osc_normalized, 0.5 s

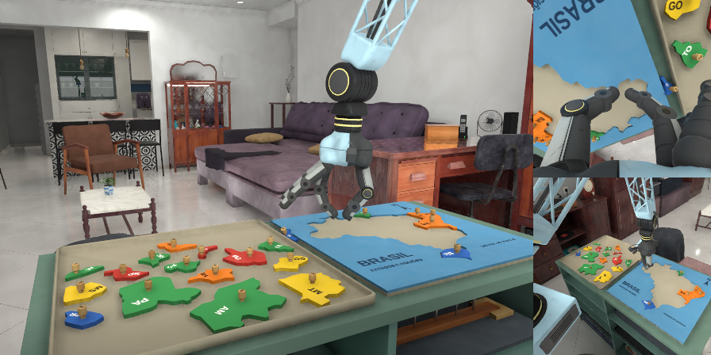R 662 -179 78, 5 3 -100, 76 65 6, 8, tips 0 -17 176, 30 124 157, 0 15 178, -30 125 156. Base. Camera 102 550 326, 73 -66 -19, -67 -74 -1

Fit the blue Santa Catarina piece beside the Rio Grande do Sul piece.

[0.171, 0.158, -0.012, -0.168, -0.123, -0.308, 0.72, 0.000, -0.016, 0.000, 0.000, 0.000, 0.000, 0.000, 0.009, 0.000, 0.000, -0.008, 0.002, 0.000, 0.000, 0.000]
